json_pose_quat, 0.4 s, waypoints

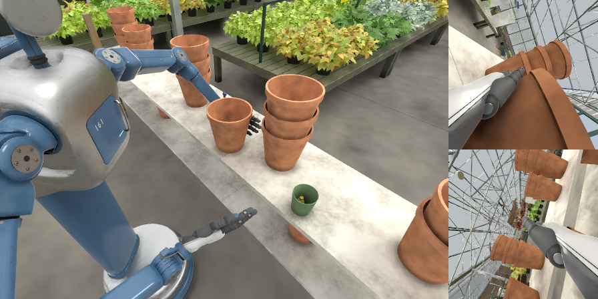R 537 -87 1153, 5 93 35, 99 -2 -10, 40, tips 79 147 105, 38 200 143, 6 218 145, -25 206 138, -55 171 125. L 565 492 1092, -14 -93 33, -98 18 9, 42, tips 79 -148 106, 38 -204 137, 6 -218 145, -25 -205 138, -57 -174 121. Camera 640 -580 1863, -9 73 -68, 99 10 -3
{"right": {"position": [0.537, -0.087, 1.153], "rotation": [0.597, -0.434, -0.368, -0.565], "gripper": 0.040, "thumb": [0.079, 0.147, 0.105], "index": [0.038, 0.200, 0.143], "middle": [0.006, 0.218, 0.145], "ring": [-0.025, 0.206, 0.138], "little": [-0.055, 0.171, 0.125]}, "left": {"position": [0.565, 0.492, 1.092], "rotation": [0.643, 0.399, -0.419, 0.502], "gripper": 0.042, "thumb": [0.079, -0.148, 0.106], "index": [0.038, -0.204, 0.137], "middle": [0.006, -0.218, 0.145], "ring": [-0.025, -0.205, 0.138], "little": [-0.057, -0.174, 0.121]}}

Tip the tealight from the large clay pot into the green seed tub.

{"right": {"position": [0.537, -0.010, 1.144], "rotation": [0.608, -0.421, -0.385, -0.553], "thumb": [0.078, 0.148, 0.105], "index": [0.038, 0.203, 0.137], "little": [-0.056, 0.174, 0.121]}, "left": {"position": [0.576, 0.515, 1.094], "rotation": [0.609, 0.424, -0.379, 0.552], "ring": [-0.025, -0.206, 0.138], "little": [-0.057, -0.175, 0.121]}}
